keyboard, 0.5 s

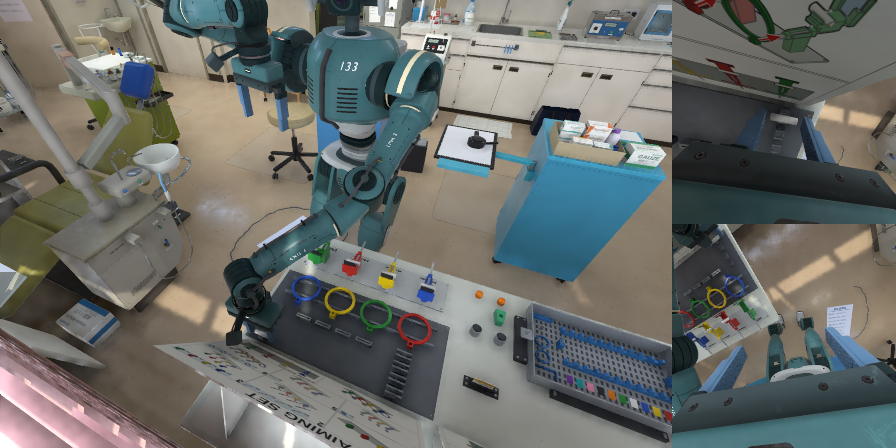R -164 305 680, 0 100 0, -78 0 63, 110. L -180 684 354, -1 100 0, -92 -1 40, 49. Base. Camera 1533, 0 69 73, 100 0 0

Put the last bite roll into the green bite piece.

L> f3 s1 x40
